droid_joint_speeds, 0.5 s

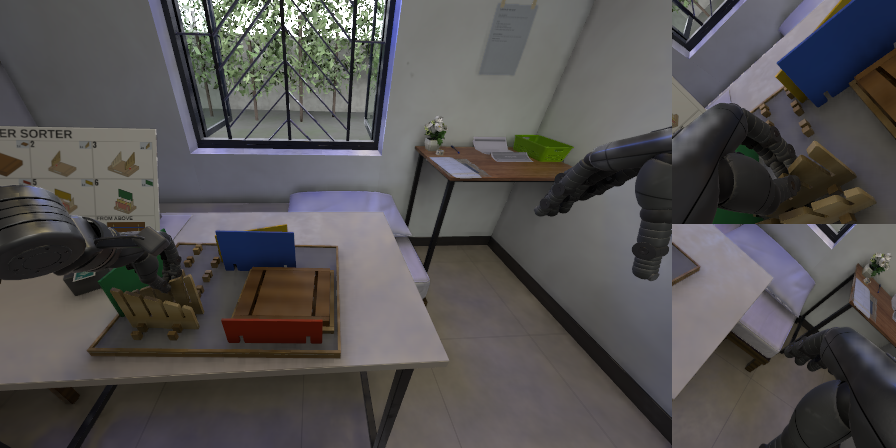R joints 150 73 -86 114 -83 100 -138, 425 -334 277, 0 0 -100, 100 0 0, 96, tips 15 -12 123, 21 106 124, 4 106 125, -13 107 122, -28 104 102. L joints 105 57 -76 111 65 -76 49, 580 232 92, 6 -1 -100, -99 10 -6, 1, tips 15 -40 124, 24 -55 125, 7 -56 125, -10 -40 62, -21 -40 56. Torso joints 124. Base. Camera 222 -12 434, 83 -12 -54, -12 -99 3

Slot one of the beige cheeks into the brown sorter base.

[0.00, 0.00, 0.00, 0.00, 0.00, 0.00, 0.00, 0.00, 0.000, 0.000, 0.000, 0.000, 0.000, 0.000, 0.000, 0.000, 0.000, 0.000, 0.000, 0.000, 0.000, 0.000, 0.000, 0.16, -0.03, 0.02, -0.07, 0.14, -0.10, -0.06, 1.00, 0.000, 0.000, 0.000, 0.000, 0.000, 0.000, 0.000, 0.000, 0.000, 0.000, -0.002, -0.008, -0.001, -0.001, -0.007, -0.001, 0.000, 0.000, 0.000]
